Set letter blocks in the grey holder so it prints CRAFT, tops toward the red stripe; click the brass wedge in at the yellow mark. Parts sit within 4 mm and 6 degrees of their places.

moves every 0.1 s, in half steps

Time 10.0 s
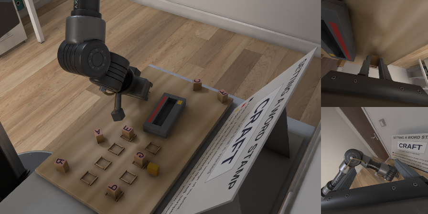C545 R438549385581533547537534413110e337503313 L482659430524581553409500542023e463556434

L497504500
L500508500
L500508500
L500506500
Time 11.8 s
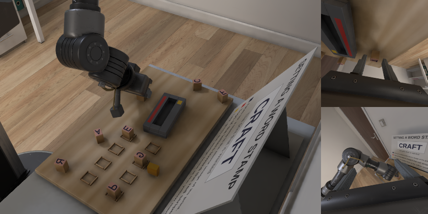C545 R438549385581533547537534413110e337503313 L482654430524582552409500542044e463552435

L500466500472500512500
L500480500455500520500
L499488499439500527500e575480677
L499492499430500532500e574508710
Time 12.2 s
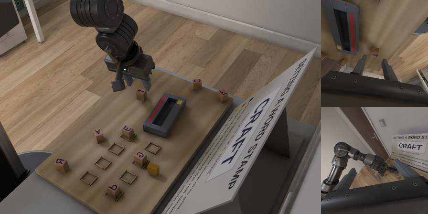C545 R438549385581533548537534413110e337503313 L482649430512596526409500542044e475543460

L500494500424500532500
L500494500424500532500
L499494499425500533500
L500494500425498533500
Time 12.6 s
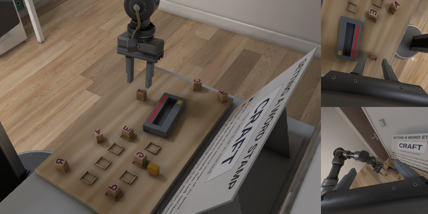C545 R438549385581533548537534413110e337503313 L482647429487596473409500542044e484553503

L501496501431498530500
L501500504448500522500
L500506503465500513500
L500512500482500507500
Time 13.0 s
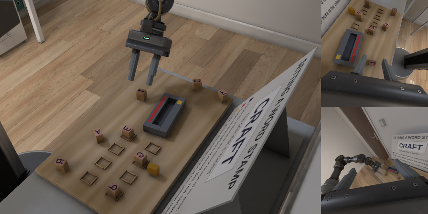C545 R439549386581533547537534413110e337503313 L482647430473575440409500542044e481568526

L500516497493500504500
L501512499
hold
hold
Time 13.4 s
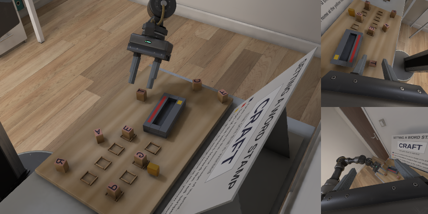C545 R439549385581533547537534413110e337503313 L482650430471573438409500542044e481571527

hold
hold
hold
L499508499
L499516499500498500500
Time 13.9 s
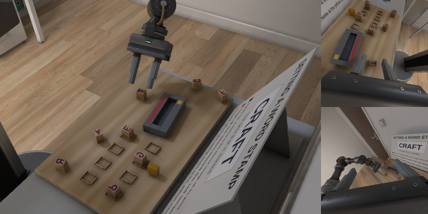C545 R438549385581533547537534413110e337503313 L482650430471573438409500542044e481572527

L497526500e503512497
L499532501e504514496
L500528500e503512491
L500520500
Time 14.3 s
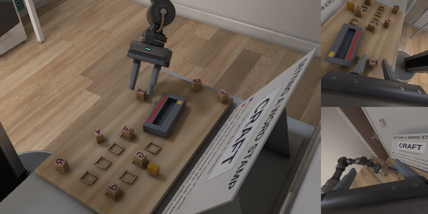C545 R438549385581533547537534413110e338503313 L482656430472573438409500541044e481574526

hold
hold
L500500500
hold
hold
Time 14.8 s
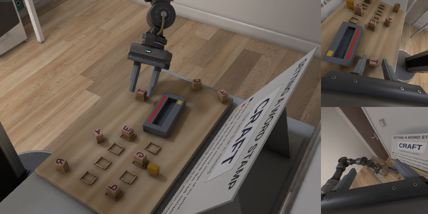C545 R438549385581533547537534413110e338503313 L482657430472573438409500541044e482575526

L500500500500500500460
L500500500500500500460
L500500500500500500460
L499498499500500500460
hold
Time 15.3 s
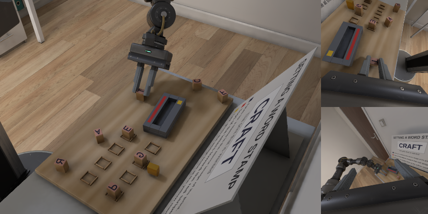C545 R438549385581533547537534413110e338503313 L482657430472573438409500541023e482575526

L500500500
L500496500
L500490500
L500474500
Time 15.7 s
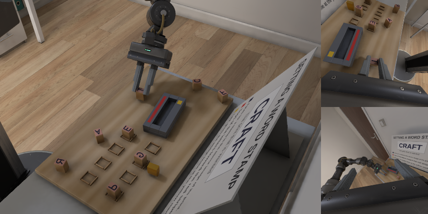C545 R438549385581533547537534413110e338503313 L482656430472573438409500541023e482574526

L500458500
L503448494
L507446484500500503500
L518456462501500504500
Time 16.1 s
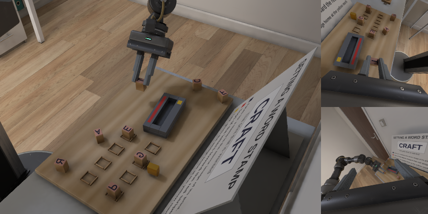C545 R438549385581533547537534413110e338503313 L483645427471573438409499541023e481569526

L530474437503502508500
L540488416506502511500
L544498406506500511500
L540500413504500510500
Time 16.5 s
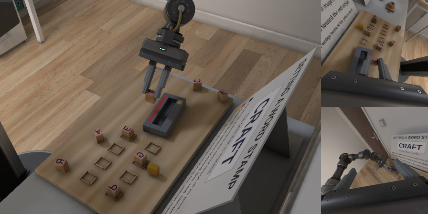C545 R439549385581533547536534413110e338503313 L491643410465572441410490542023e486568508

L532502430503500508500
L521508456501500504500
L510518479501500501500
L504526493
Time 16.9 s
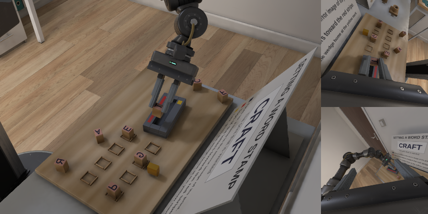C545 R438549385581533547537534413110e338503313 L494645401462572442410486542023e487570494

L501528499
L500522500
L500512500
hold
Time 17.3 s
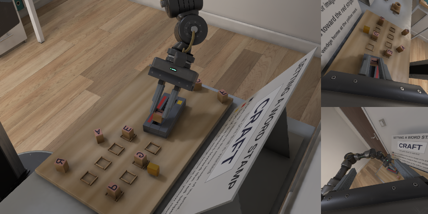C545 R438549385581533547537534413110e338503313 L494649401462572442410486542023e487573493

hold
L499500501
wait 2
L501502501
L501506501
L503508500
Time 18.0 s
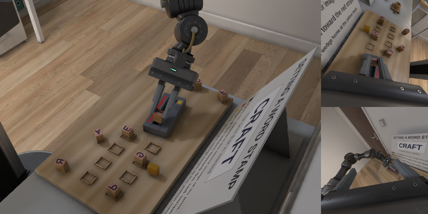C545 R438549385581533547537534413110e338503313 L494650401462572442410486542023e487574493

L503510500
L500512500496500493500
L494512500491500483500
L493512499491500480500
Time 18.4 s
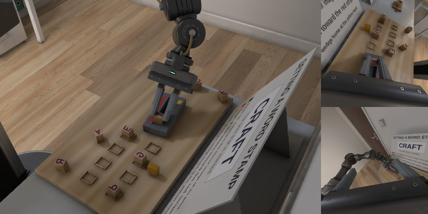C545 R439549385581533547537534413110e338503313 L494652401466573440410493542023e487575495

L494510497494500486500
L497506497497500494500
L497504497
hold
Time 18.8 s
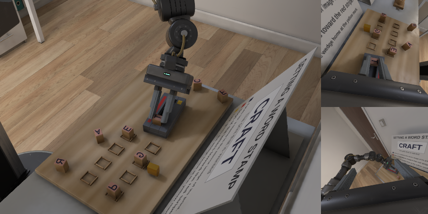C545 R438549385581533547537534413110e338503313 L494654401471573438409500542023e487576497

hold
L500500500
Le501492496
hold
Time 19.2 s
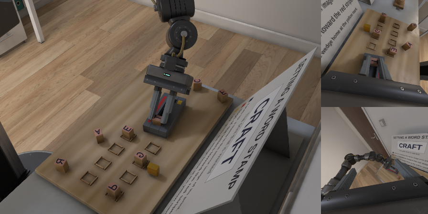C545 R438549385581533547537534413110e338503313 L494654401471573438409499542023e487576497

hold
hold
L500500500499500499521
hold
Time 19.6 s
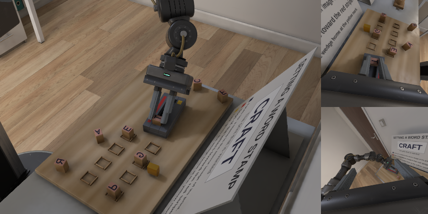C545 R438549385581533547537534413110e337503313 L494654401471573438409500542028e487575497

hold
hold
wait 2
L499496501
L499490501
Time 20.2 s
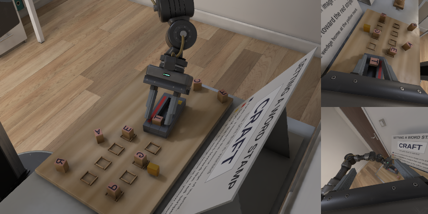C545 R438549385581533547537534413110e337503313 L493654401471572438409500542044e487575497

L500480500
L503466500500498500500
L507464504500490500500
L514474508501476501500
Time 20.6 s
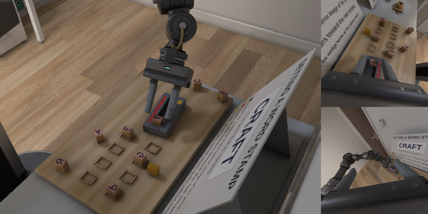C545 R438549385581533547537534413110e337503313 L494648401473573437408500540044e487572499

L527488515503456500500
L543496522503436500500
L551500528503422500500
L555500532503414500500
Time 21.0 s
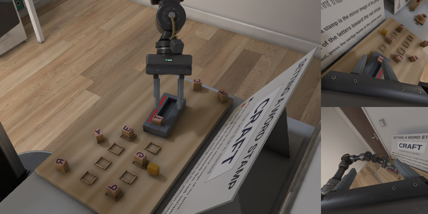C545 R438549385581533548537534413110e337503313 L502647405501574433400499498044e486573508

L557500533503410500500e499500510
L557500533503410500500e504492484
L557500533503410500500e507486459
L557500536503410500500e509480433
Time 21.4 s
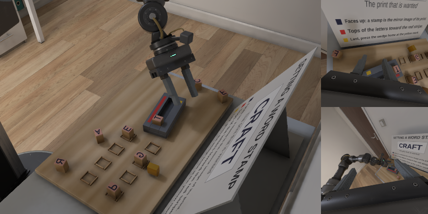C545 R438549385581533547537534413110e338502313 L514647412541575448422499438044e486572507

L557500536503410503500
L557498536503408503500
L554500536503410503500
L554502536503410503500e493490373
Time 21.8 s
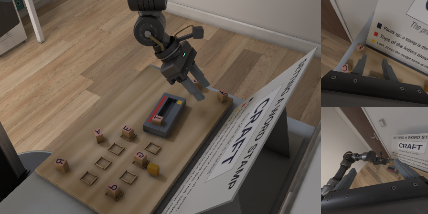C545 R438549385581533547537534413110e337503313 L526647419562577483475499403044e487569488

L551502536503410503500e482476364
L546500536503416503500e472468366
L537498531501428501500e468476382
L529500522503446500500e472502414
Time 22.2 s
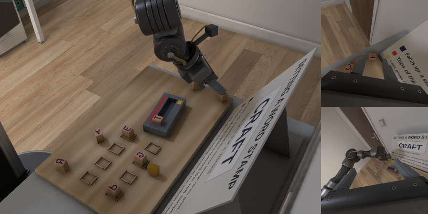C545 R438549385581533547536534413110e337503313 L536647426559578520533499406044e481564463

L517506514500468500500e485516446
L507514507500486500500
L503514503500496500500
hold
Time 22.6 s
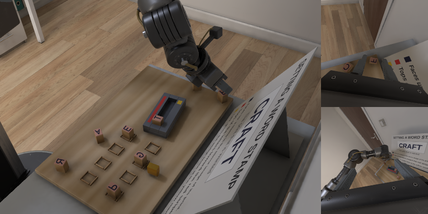C545 R439549385581533547537534413110e337503313 L538650428556578529547499412044e479567456

hold
L499500499
hold
hold
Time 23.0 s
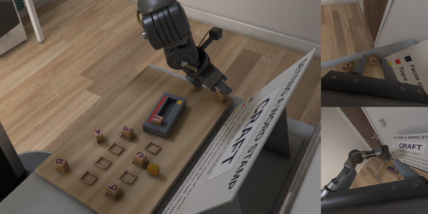C545 R438549385581533547537534413110e337503313 L538650428556578529546500411044e479568456

hold
L501506501
L501514501500498500500
L500526500
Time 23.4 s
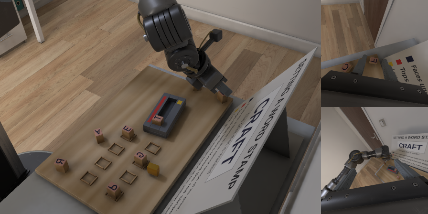C545 R438549385581533547537534413110e337503313 L538652428555578529547500412044e479569456

L501532499
L501528499
L500520500
hold
